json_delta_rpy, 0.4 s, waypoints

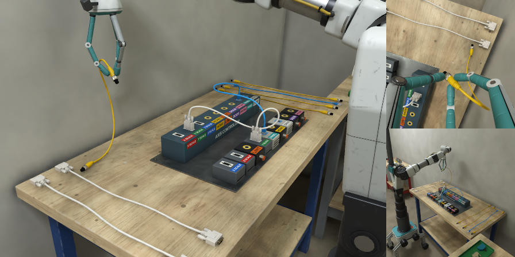R 679 -10 291, -6 2 -100, 98 -20 -6, 17, tips 0 -18 200, 12 7 202, -12 7 201. Base. Camera -22 609 532, 53 -74 -41, -82 -58 0

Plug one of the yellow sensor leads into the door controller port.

{"arm": {"position": {"x": 5.7, "y": -3.5, "z": -0.6}, "rotation": {"roll": -0.2, "pitch": -1.1, "yaw": -0.2}, "grip": 0.01, "thumb": {"thumb_x": 0.0, "thumb_y": -0.2, "thumb_z": 0.1}, "index": {"index_x": -9.0, "index_y": -1.2, "index_z": -2.7}, "middle": {"middle_x": 9.1, "middle_y": -0.6, "middle_z": -2.4}}}
